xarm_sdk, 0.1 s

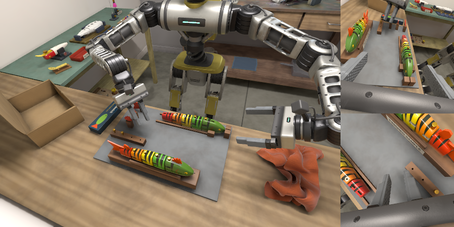R 527 -66 98, 27 42 -87, 85 -53 0, 26. L 508 276 165, -12 -92 -38, -99 13 0, 110. Base. Camera 899 217 595, -63 -29 -72, -34 94 -7
right.set_servo_cartesian([527.2, -65.8, 98.5, 179.9, -30.0, 58.0])
right.set_gripper_position(197)
left.set_servo_cartesian([507.8, 276.3, 164.8, -179.9, -67.8, -97.3])
left.set_gripper_position(850)
base.move(0.0, 0.0, 0.0)

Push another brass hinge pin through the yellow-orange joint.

right.set_servo_cartesian([551.1, -110.3, 95.5, 179.9, -30.0, 53.0])
